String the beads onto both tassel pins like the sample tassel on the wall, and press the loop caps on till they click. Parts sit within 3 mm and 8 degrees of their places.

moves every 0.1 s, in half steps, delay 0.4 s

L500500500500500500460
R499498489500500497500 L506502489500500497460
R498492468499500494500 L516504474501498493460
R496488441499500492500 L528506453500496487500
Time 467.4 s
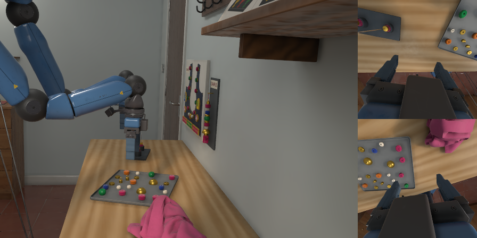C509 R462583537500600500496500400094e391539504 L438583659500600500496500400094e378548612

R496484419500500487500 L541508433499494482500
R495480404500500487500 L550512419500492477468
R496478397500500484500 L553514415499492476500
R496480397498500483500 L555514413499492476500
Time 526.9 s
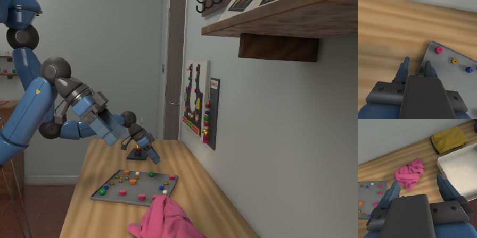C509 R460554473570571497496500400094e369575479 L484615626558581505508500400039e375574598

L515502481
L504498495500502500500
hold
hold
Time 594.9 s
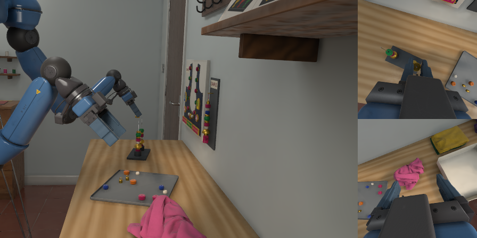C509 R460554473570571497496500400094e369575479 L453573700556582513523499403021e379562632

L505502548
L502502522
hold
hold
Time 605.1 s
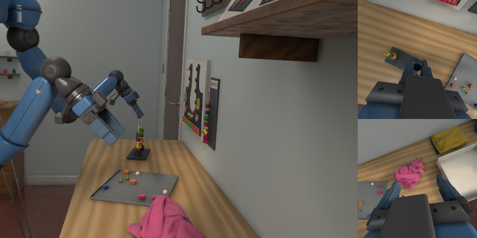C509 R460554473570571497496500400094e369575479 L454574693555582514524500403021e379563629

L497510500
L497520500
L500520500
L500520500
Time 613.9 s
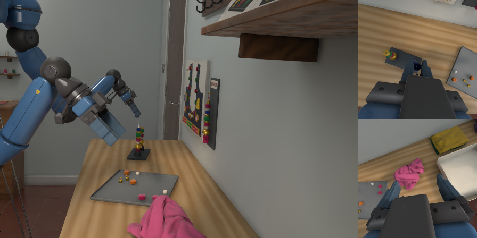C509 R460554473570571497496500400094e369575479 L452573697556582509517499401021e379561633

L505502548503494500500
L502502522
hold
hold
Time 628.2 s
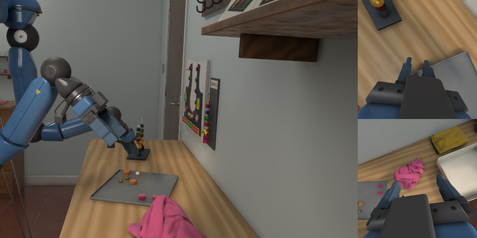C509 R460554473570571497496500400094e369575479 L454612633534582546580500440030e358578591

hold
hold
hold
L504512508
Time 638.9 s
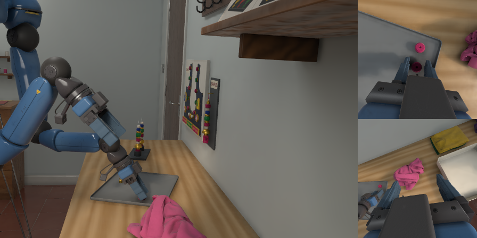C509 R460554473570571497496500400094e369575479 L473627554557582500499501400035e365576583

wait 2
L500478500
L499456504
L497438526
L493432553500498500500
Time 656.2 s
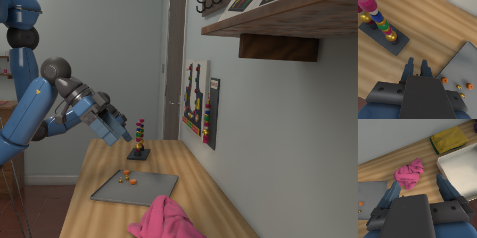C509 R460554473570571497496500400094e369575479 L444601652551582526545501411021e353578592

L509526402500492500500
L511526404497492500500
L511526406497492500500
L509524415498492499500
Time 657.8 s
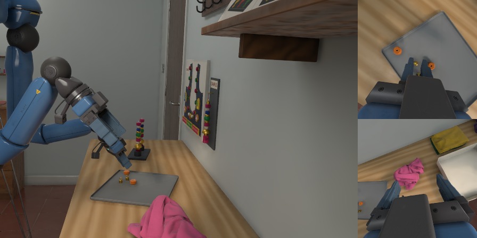C509 R460554473570571497496500400094e369575479 L450614604546582534559500419021e344578589

L498524499
L498512499
hold
L500500500
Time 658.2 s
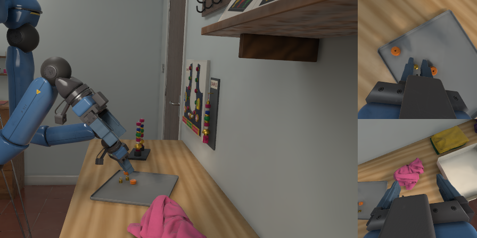C509 R460554473570571497496500400094e369575479 L452622606544582537564500423021e346578589

L500500500499500502479
hold
hold
hold
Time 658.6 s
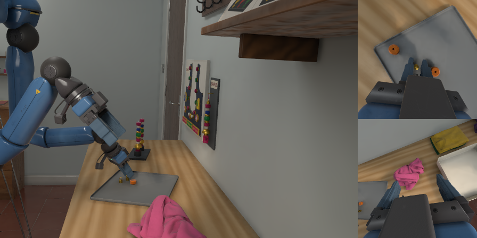C509 R460554473570571497496500400094e369575479 L452625605544582537564500423021e346578589

hold
hold
hold
hold
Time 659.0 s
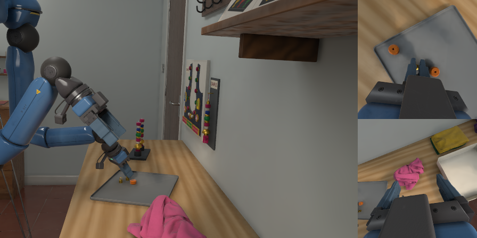C509 R460554473570571497496500400094e369575479 L452624605544582536564500423003e347578589

L500484500
L499462504
L501440518500494500500
L501428537500488500500
L500432561500482500500
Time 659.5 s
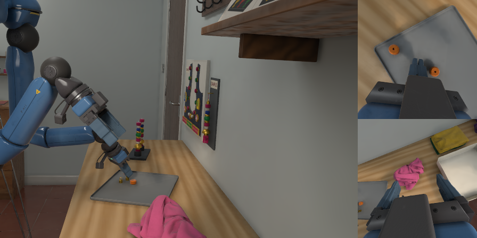C509 R460554473570571497496500400094e369575479 L452624605543582536564500423003e347578589

L500444582501476498500
L500450592501472498500
L500450592500472500500
L500450592502472501500
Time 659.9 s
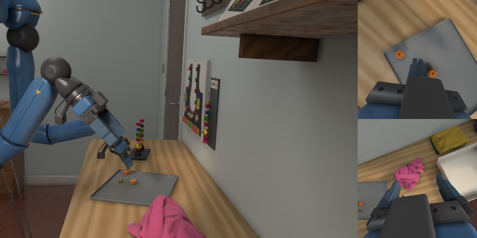C509 R460554473570571497496500400094e369575479 L452611611542582539568500427003e350578589

L500448592502472501500
L499448591500474500500
L499450591500474500500
L499450591502472501500
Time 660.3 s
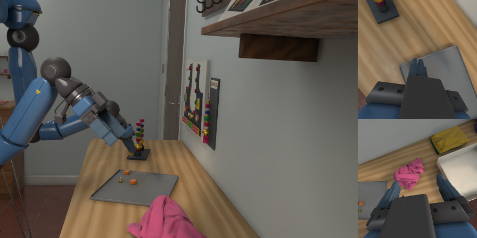C509 R460554473570571497496500400094e369575479 L452598634532582547583500444003e360577591

L499450591502472501500
L500450590501472498500
L500448590501472498500
L499452591502474501500
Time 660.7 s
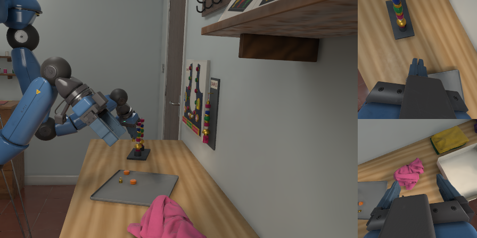C509 R460554473570571497496500400094e369575479 L452588651523582552591500460003e372574598

L499458594500476500500
L500470592500480500500
L499482587500486500500
L500492567501492498500
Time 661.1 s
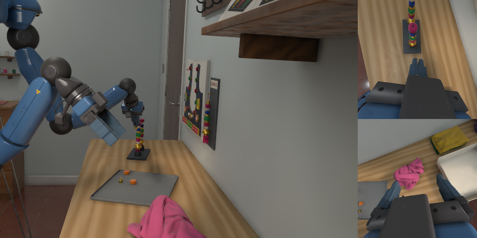C509 R460554473570571497496500400094e369575479 L451576674510582556598500482003e385568608

L499498543501496498500
L499500520
hold
hold
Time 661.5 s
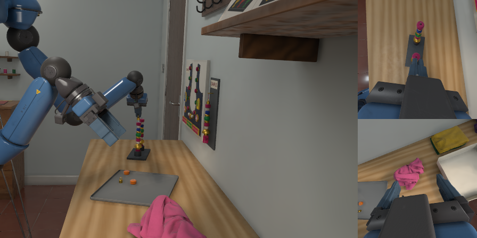C509 R460554473570571497496500400094e369575479 L451572692503582556600500494003e392561619

hold
L500508500
L500518500
L500520500
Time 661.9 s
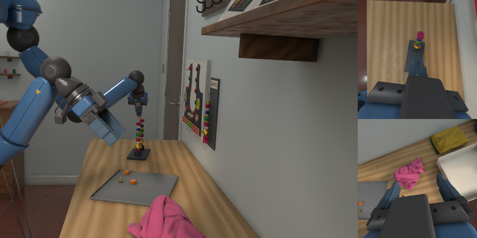C509 R460554473570571497496500400094e369575479 L451572695503582557600500494003e392561620

L500518500
L500520500
L500522500
L498530499499500502500
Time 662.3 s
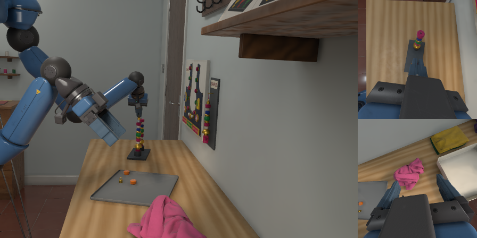C509 R460554473570571497496500400094e369575479 L451575695503582557600500494003e391562620

L499536502
L500538503
L500536503
L500526503
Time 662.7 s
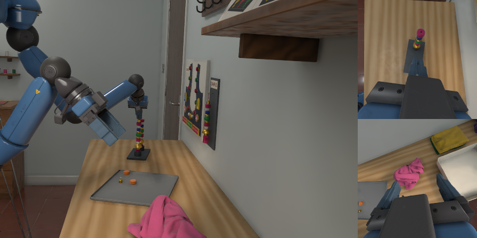C509 R459554472571571497496500400094e369574479 L452576695504581558600499494003e390562619

L500514503
L502502504
L500492503
L497490500
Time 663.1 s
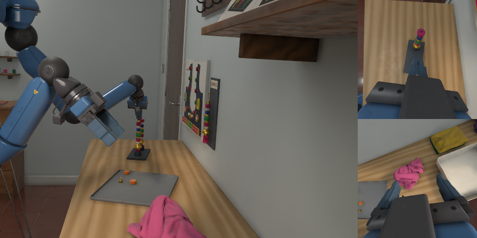C509 R459554472571571497496501400094e368575479 L451576695504581559600499495003e390562619

hold
hold
hold
hold
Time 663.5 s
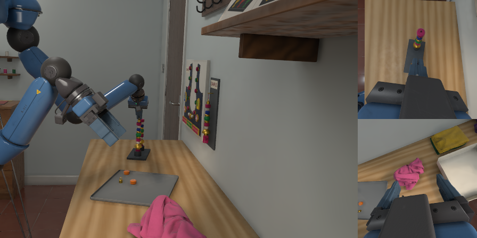C509 R460554473570571497496500400094e369575479 L452576695503582557600500494003e391562620

hold
L501504498
L501508498500500500518
L500506500
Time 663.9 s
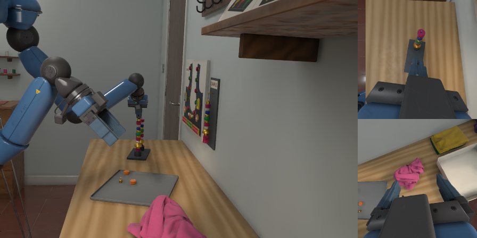C509 R460554473570571497496500400094e369575479 L451575695503582557600500494003e391562619

hold
hold
hold
hold
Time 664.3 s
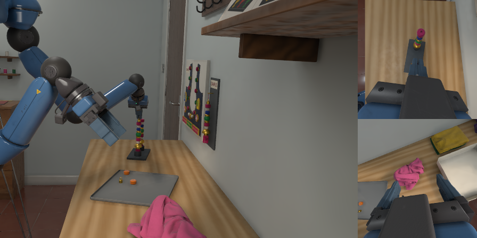C509 R460554473570571497496500400094e369575479 L452576695503582557600500495003e391562619

hold
hold
L498478499
L499458494500502500500
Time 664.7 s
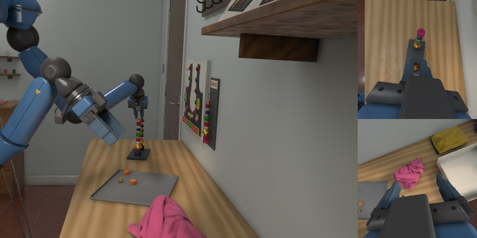C509 R460554473570571497496500400094e369575479 L452577695503582557600500494021e391562619

L499454473500512500500
L497466446500522500500
L493494425500530500500
L492520414500536500500
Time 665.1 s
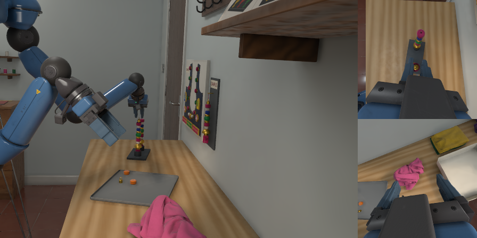C509 R460554473570571497496500400094e369575479 L452571694504582557600500493021e392561620

L492536411500538500500
L493544413500538500500
L493548413499538502500
L495548411499538502500
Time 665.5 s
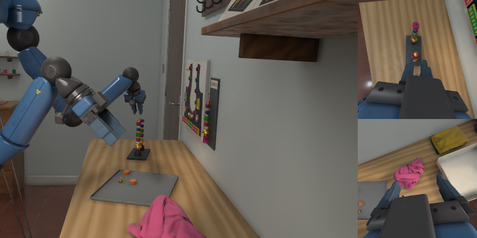C509 R460554473570571497496500400094e369575479 L450571677518582554595500469021e385567612

L495548411500538500500
L493548410500538500500
L492548408498538499500
L493548410498536499500
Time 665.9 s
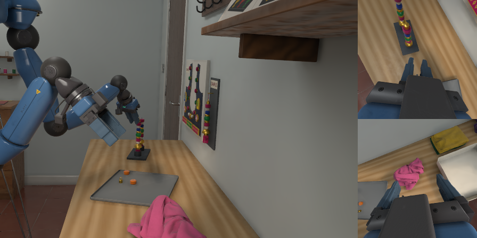C509 R460554473570571497496500400094e369575479 L449580660531582548584500446021e371574601

L493548410500536500500
L492548411500538500500
L492546411498540499500
L493546410497538500500
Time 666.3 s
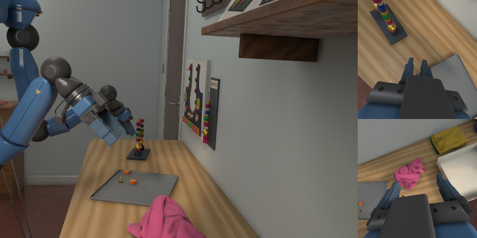C509 R460554473570571497496500400094e369575479 L448591640543582538565500424021e355578592

L492546408500538500500
L492548411500538500500
L492546414500536500500
L493542420500534500500
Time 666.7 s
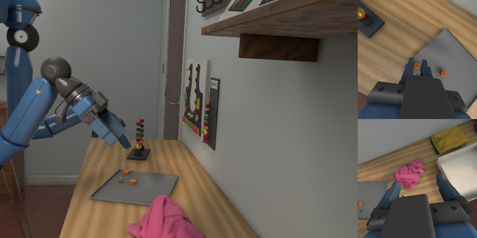C509 R460554473570571497496500400094e369575479 L446601620552582523541500409021e342578587

L493532435497528500500
L495520458497518500500
L498512480500508500500
L499504494
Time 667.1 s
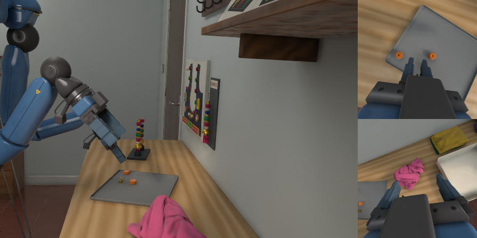C509 R460554473570571497496500400094e369575479 L444611601556582509515501401021e333577587

hold
hold
hold
L510512500500498500500
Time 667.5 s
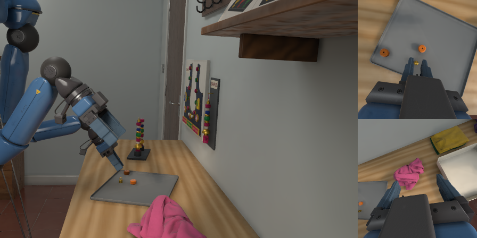C509 R460554473570571497496500400094e369575479 L444614595557582504507500400021e331576588

L520526501500494500500
L517536501
L507540501
L503532500
L500522500
hold
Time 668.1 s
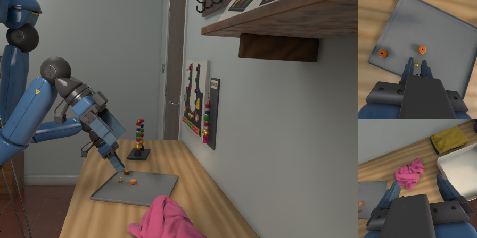C509 R460554473570571497496500400094e369575479 L446618595557582506509500400021e333577588

hold
hold
L500500500500498500479
hold
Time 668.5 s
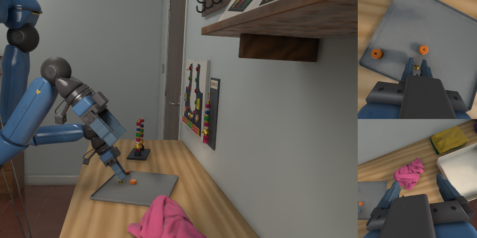C509 R460554473570571497496500400094e369575479 L447624595557582506509500400021e334577588

hold
hold
hold
hold
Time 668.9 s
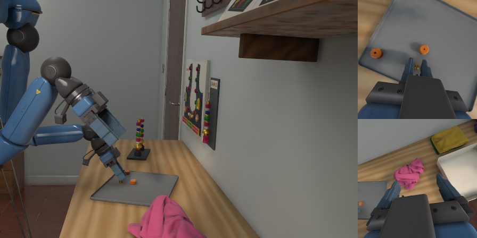C509 R460554473570571497496500400094e369575479 L447624595557582506510500401019e334577588

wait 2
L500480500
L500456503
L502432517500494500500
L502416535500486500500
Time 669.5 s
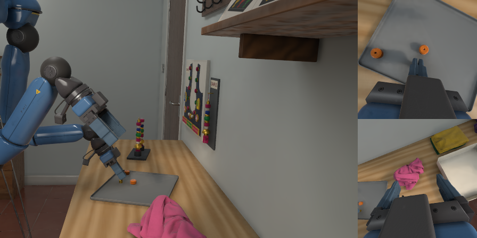C509 R460554473570571497496500400094e369575479 L447624595557582506510500401003e333577588

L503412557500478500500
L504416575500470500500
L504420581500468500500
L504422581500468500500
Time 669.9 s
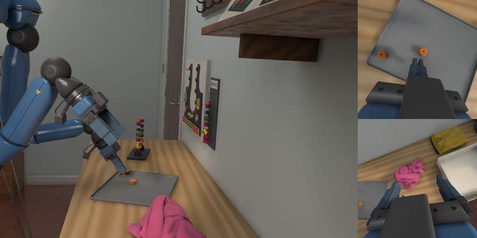C509 R460554473570571497496500400094e369575479 L447613598557582508513500401004e335577588

L504420581500466500500
L506420579502466501500
L506420579502468501500
L504420581500468500500
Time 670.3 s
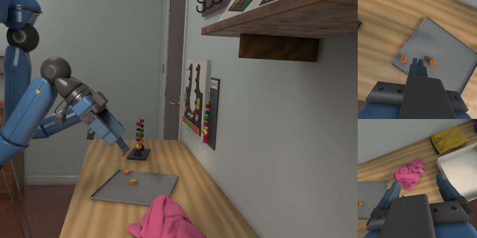C509 R460554473570571497496500400094e369575479 L448593616553582521537500407003e345578588

L504428588500466500500
L504440593502466501500
L505460602502466501500
L506478607500466500500
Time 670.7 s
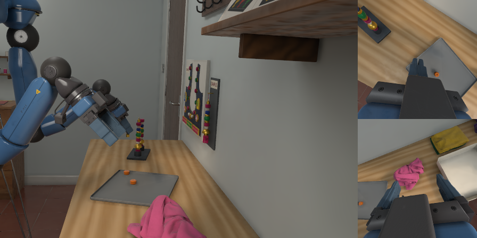C509 R460554473570571497496500400094e369575479 L449575633547582533558500419003e362577594

L505496612500468500500
L505506612503470500500
L505510612503470500500
L506512610501470498500
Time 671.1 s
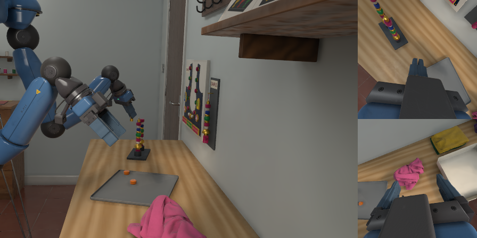C509 R460554473570571497496500400094e369575479 L450566652537582543575500434003e377572604

L506512610501470498500
L506512610500470500500
L506512610500470500500
L505512609501470498500
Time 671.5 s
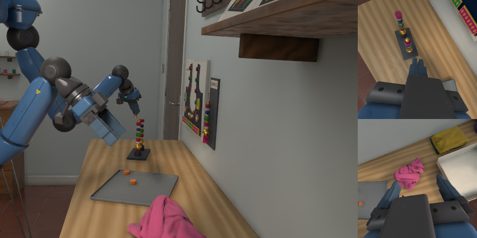C509 R460554473570571497496500400094e369575479 L451567680525582551590500456003e384567614

L504512606503470500500
L506510597503474500500
L505508573501480498500
L502506548500488500500
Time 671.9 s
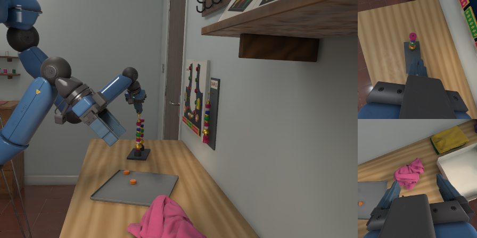C509 R460554473570571497496500400094e369575479 L452570705512582555598500478003e391559626

L501504524500494500500
hold
L501500498
hold
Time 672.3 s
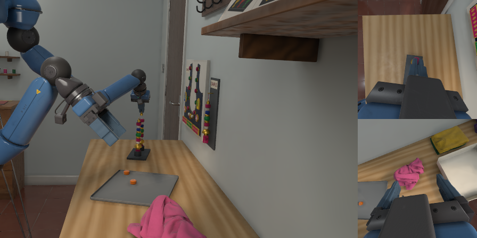C509 R460554473570571497496500400094e369575479 L453572721504582557600500493003e396549635

hold
hold
L500510500
L500518500
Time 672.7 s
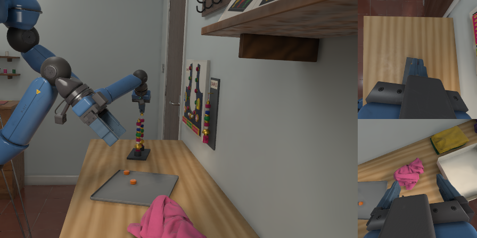C509 R460554473570571497496500400094e369575479 L453572722503582557600500495003e397548636

L500520500
L500518500
L500520500
L500522500
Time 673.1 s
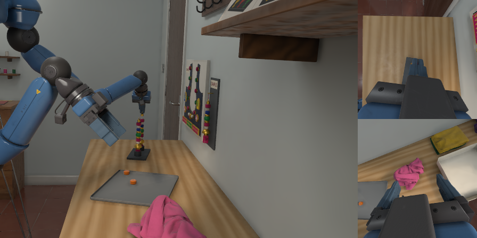C509 R460554473570571497496500400094e369575479 L453574723503582557600500495003e397549636

L498530499
L499538502
L500538503
hold
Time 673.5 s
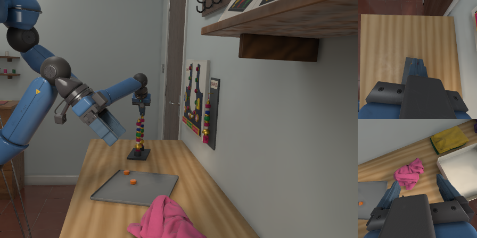C509 R460554473570571497496500400094e369574479 L453576723503581558600500495003e396549635

L499526502
L499512502
L500502503
L499492502
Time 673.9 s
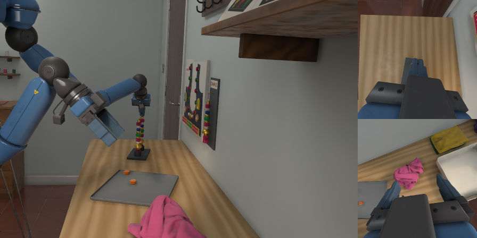C509 R459554472571571497496501400094e369574479 L453576722504581559600499495003e396550635

L498490499
hold
hold
hold
